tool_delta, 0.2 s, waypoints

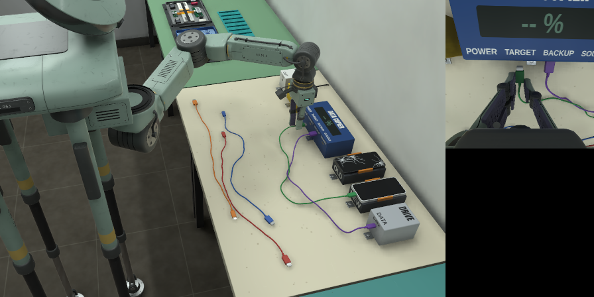R 249 916 1179, 0 100 0, 26 0 -97, 15. Base. Camera 972, 0 66 75, 100 0 0

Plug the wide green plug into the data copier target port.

R511500501500500499485 B500500500
